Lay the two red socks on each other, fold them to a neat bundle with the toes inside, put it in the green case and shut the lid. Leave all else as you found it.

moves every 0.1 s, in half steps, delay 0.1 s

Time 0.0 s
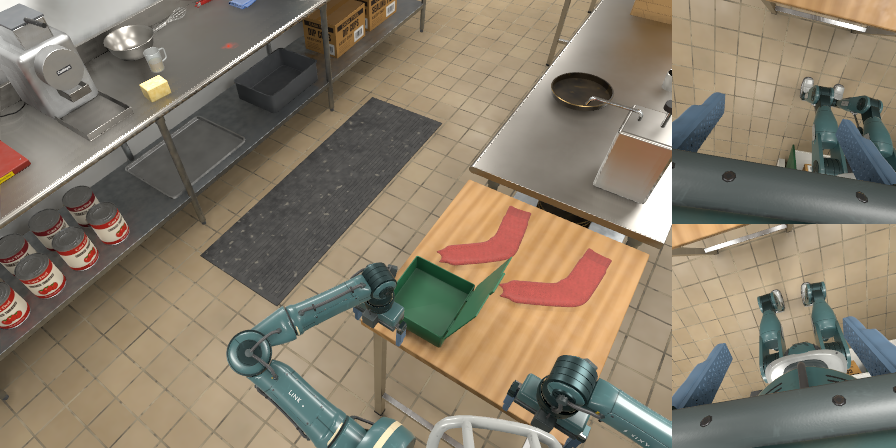C550 R580746322500600500578500438110e636704274 L508773387500600500579500438110e442721352

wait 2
B501502502
B502505505
B504508507
B505511508
B505513510
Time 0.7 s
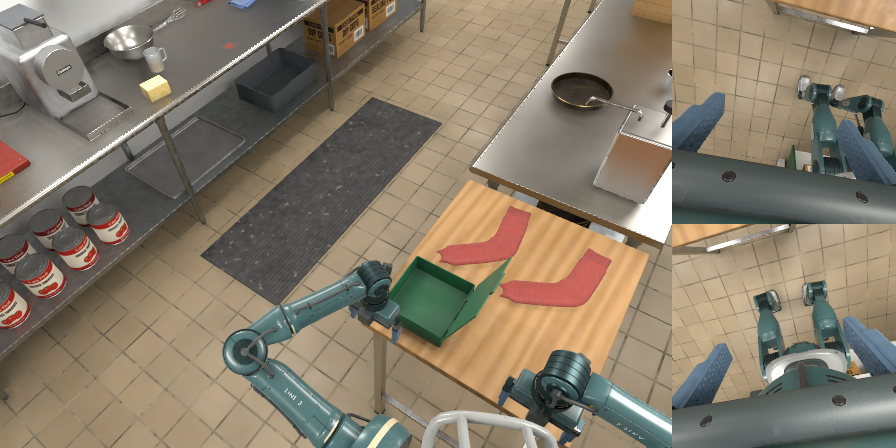C550 R577746325500600501579500439110e635704277 L505773390500600500580500440110e440721352

B506515512
B508517515
B509519517
B509521518
B510524519
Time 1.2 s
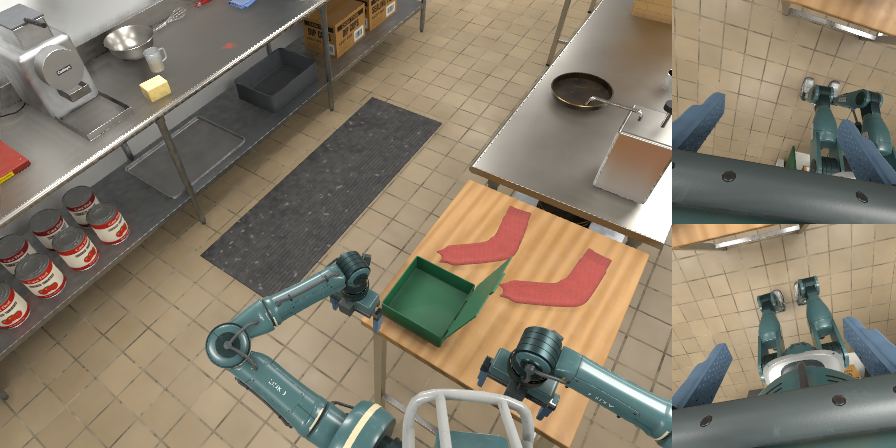C550 R569746336500600500583500444110e630704291 L493773397500600500583500444110e431721356

B511526522
B511528523
B512530525
B513531526
B514532528
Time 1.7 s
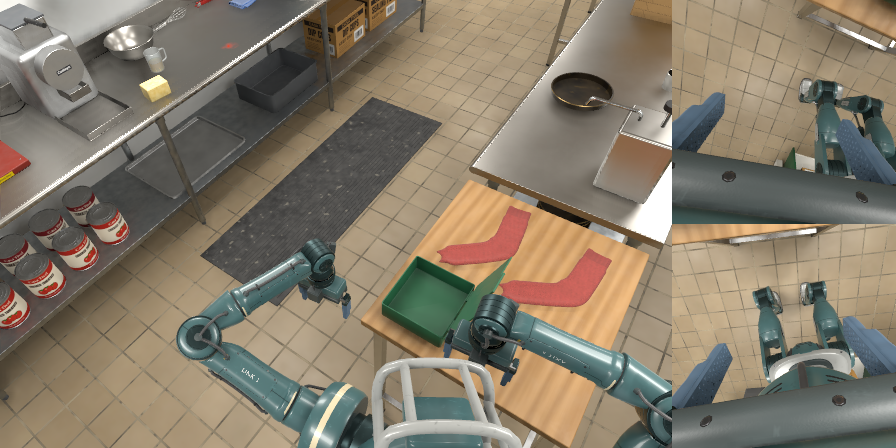C550 R554746353500600501587500451110e619704312 L473773406500600500587500452110e416721360

B514534528
B515535529
B515536530
B515538532
B516539532
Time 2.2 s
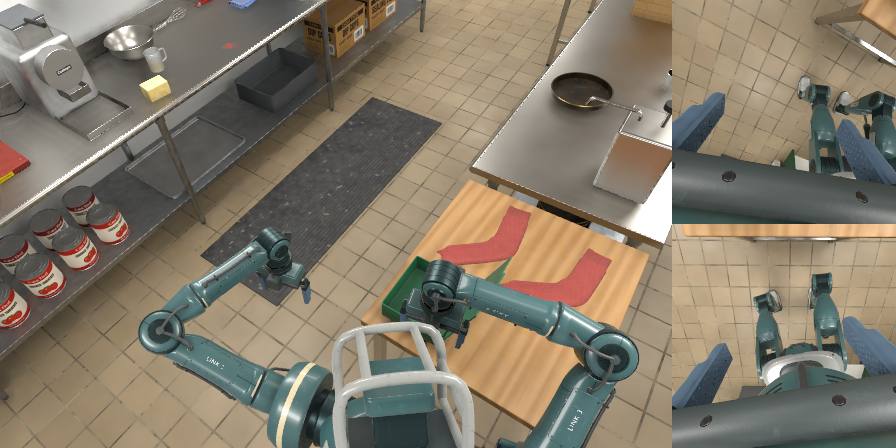C550 R533746373500600500592500461110e603704339 L447773417500600500592500462110e395721364

B516539532
B516539533
B516539533
B516539533
B516539533
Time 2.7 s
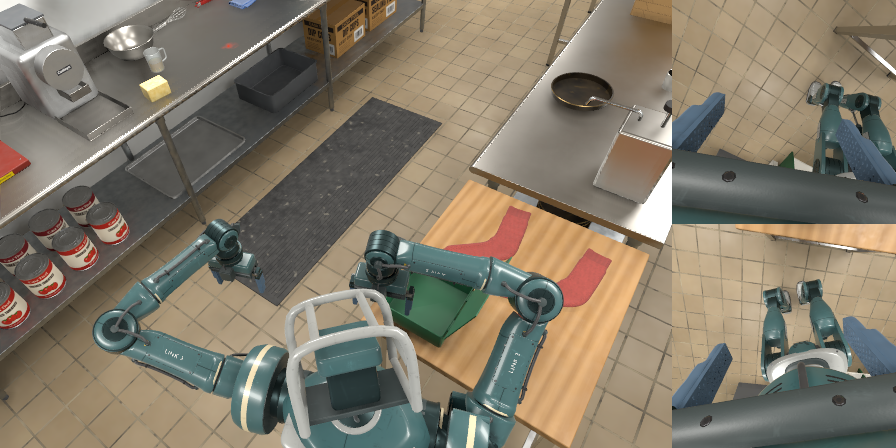C550 R507746392500600500596500473110e580704367 L416773424500600500597500474110e371721366

B516539533
B516540533
B516539532
B516538531
B516537531
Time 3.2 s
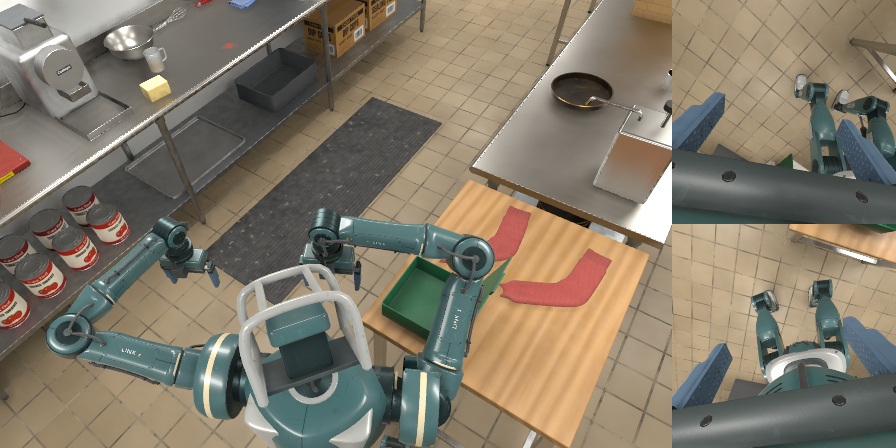C550 R479746407500600500599500486110e555704392 L384773428501600500599499486110e347721364

B515536531
B514535529
B514534528
B514533527
B513531526
